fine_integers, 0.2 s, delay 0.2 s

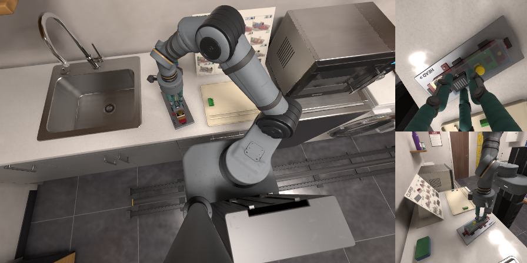R 432 206 77, 0 0 -100, 93 37 0, 31. Base. Camera -5 160 767, 36 -5 -93, -15 -99 0
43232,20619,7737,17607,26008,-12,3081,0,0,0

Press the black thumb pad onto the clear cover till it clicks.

43234,20611,6894,17595,26021,-20,14,0,-4,0
